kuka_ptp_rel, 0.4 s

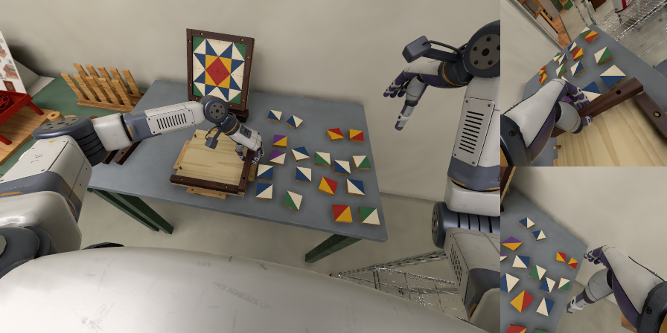R joints 47 28 -12 114 33 -115 23, 556 -261 1105, 0 0 -100, 100 0 0, 96, tips 15 -12 123, 21 106 124, 4 106 125, -13 107 122, -28 104 102. L joints 62 40 -79 92 95 -55 -47, 509 91 860, -1 0 -100, -3 100 0, 17, tips 15 -28 124, 24 -60 126, 6 -61 125, -10 -43 56, -22 -42 51. Torso joints 729. Base. Head 11 57. Camera 119 13 1427, 53 10 -84, 19 -98 0

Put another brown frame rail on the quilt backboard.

L: PTP_REL {A1 -0.51, A2 0.10, A3 0.02, A4 -0.28, A5 -0.05, A6 0.26, A7 -0.58}
L: GRIP(2.6)
